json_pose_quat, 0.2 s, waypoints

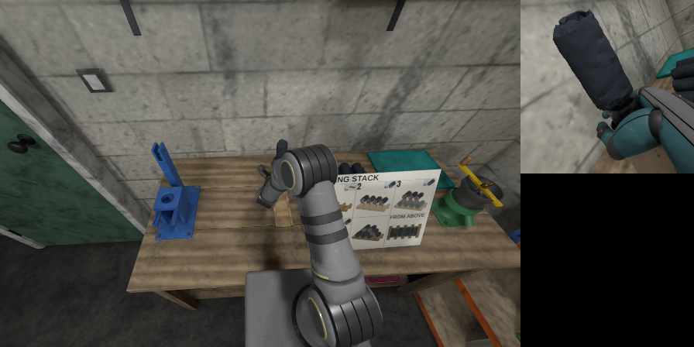R 599 60 166, 94 25 -23, 27 -96 5, 0, tips 18 43 95, 18 71 105, 4 41 88. Base. Head -3 50. Camera 16 155 761, 64 -3 -77, -5 -100 0
{"arm": {"position": [0.599, 0.060, 0.166], "rotation": [0.064, -0.775, -0.122, -0.617], "gripper": 0.000, "thumb": [0.018, 0.043, 0.095], "index": [0.018, 0.071, 0.105], "middle": [0.004, 0.041, 0.088]}, "base": [0.000, 0.000, 0.000], "head": [-0.051, 0.872]}

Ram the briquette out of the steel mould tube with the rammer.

{"arm": {"position": [0.599, 0.060, 0.164], "rotation": [0.065, -0.775, -0.120, -0.617], "gripper": 0.001, "thumb": [0.018, 0.044, 0.094], "index": [0.019, 0.074, 0.105], "middle": [0.004, 0.042, 0.088]}, "head": [-0.050, 0.871]}
